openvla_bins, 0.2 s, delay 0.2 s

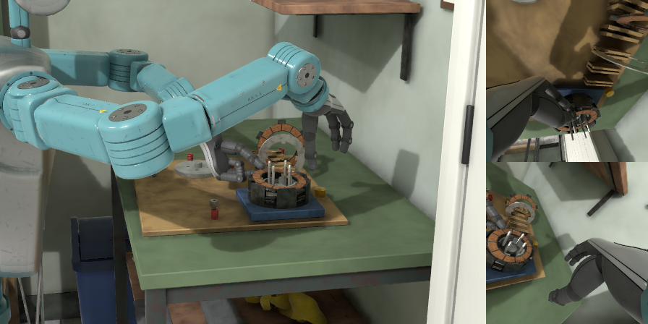R 147 -15 1439, 9 91 41, 61 -38 70, 70, tips 15 4 124, 21 89 125, 4 89 125. L 30 15 1615, 87 24 -43, 15 -96 -22, 0, tips 16 -39 124, 17 -52 126, 7 -45 63. Base. Camera 561, 1 -96 -29

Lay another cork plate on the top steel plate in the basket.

128 128 128 128 128 128 187 128 128 128 128 128 128 128 128 128 128 128 128 128 128 128 0 128 128 128 128 128 128 128 128 128 128 128 128
